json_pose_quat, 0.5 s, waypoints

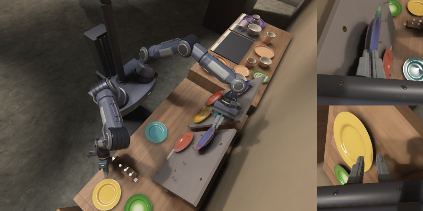R 307 -510 59, 47 -48 -74, -52 53 -67, 22. L 662 9 437, 13 -68 -72, -99 -15 -4, 4. Base. Camera 589 -441 1147, -27 43 -86, 78 62 6
{"right": {"position": [0.307, -0.510, 0.059], "rotation": [0.136, -0.352, 0.864, -0.335], "gripper": 0.022}, "left": {"position": [0.662, 0.009, 0.437], "rotation": [0.228, 0.699, -0.610, 0.295], "gripper": 0.004}, "base": [0.000, 0.000, 0.000]}

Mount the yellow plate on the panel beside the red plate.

{"left": {"position": [0.669, 0.008, 0.416], "rotation": [0.229, 0.699, -0.609, 0.296], "gripper": 0.000}}
